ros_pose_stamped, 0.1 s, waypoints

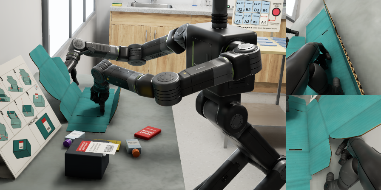R 526 -401 874, -3 31 -95, 81 57 16, 31, tips 16 15 107, 16 79 108, 6 44 75, -10 40 66, -21 39 59. L 455 -147 849, 8 -1 -100, 32 95 1, 31, tips 16 -15 107, 16 -79 107, 6 -44 75, -10 -40 66, -21 -39 60. Base. Camera 1033 1541 1490, -39 -87 -30, -92 40 4
right_pose: {position: {x: 0.5260, y: -0.4012, z: 0.8741}, orientation: {x: -0.443, y: -0.882, z: -0.134, w: 0.087}}
right_gripper: {position: 0.0307}
right_thumb: {thumb_x: 0.0162, thumb_y: 0.0154, thumb_z: 0.1071}
right_index: {index_x: 0.0158, index_y: 0.0785, index_z: 0.1076}
right_middle: {middle_x: 0.0062, middle_y: 0.0436, middle_z: 0.0746}
right_ring: {ring_x: -0.0097, ring_y: 0.0400, ring_z: 0.0659}
right_little: {little_x: -0.0209, little_y: 0.0392, little_z: 0.0595}
left_pose: {position: {x: 0.4554, y: -0.1470, z: 0.8491}, orientation: {x: 0.161, y: 0.986, z: -0.001, w: 0.039}}
left_gripper: {position: 0.0311}
left_thumb: {thumb_x: 0.0161, thumb_y: -0.0152, thumb_z: 0.1070}
left_index: {index_x: 0.0159, index_y: -0.0791, index_z: 0.1068}
left_middle: {middle_x: 0.0062, middle_y: -0.0437, middle_z: 0.0747}
left_ring: {ring_x: -0.0096, ring_y: -0.0399, ring_z: 0.0662}
left_little: {little_x: -0.0215, little_y: -0.0392, little_z: 0.0599}
base: {forward: 0.0000, left: 0.0000, turn_left: 0.000}

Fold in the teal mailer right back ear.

right_pose: {position: {x: 0.5109, y: -0.4360, z: 0.8721}, orientation: {x: -0.580, y: -0.813, z: -0.032, w: 0.046}}
right_gripper: {position: 0.0300}
right_thumb: {thumb_x: 0.0154, thumb_y: 0.0148, thumb_z: 0.1069}
right_index: {index_x: 0.0155, index_y: 0.0786, index_z: 0.1076}
right_middle: {middle_x: 0.0061, middle_y: 0.0437, middle_z: 0.0737}
right_ring: {ring_x: -0.0098, ring_y: 0.0400, ring_z: 0.0665}
right_little: {little_x: -0.0215, little_y: 0.0392, little_z: 0.0596}
left_pose: {position: {x: 0.4561, y: -0.1450, z: 0.8332}, orientation: {x: 0.159, y: 0.986, z: 0.013, w: 0.037}}
left_gripper: {position: 0.0351}
left_thumb: {thumb_x: 0.0167, thumb_y: -0.0129, thumb_z: 0.1054}
left_index: {index_x: 0.0140, index_y: -0.0867, index_z: 0.1128}
left_middle: {middle_x: 0.0062, middle_y: -0.0437, middle_z: 0.0748}
left_ring: {ring_x: -0.0098, ring_y: -0.0399, ring_z: 0.0658}
left_little: {little_x: -0.0206, little_y: -0.0392, little_z: 0.0595}
base: {forward: 0.0002, left: -0.0002, turn_left: 0.000}
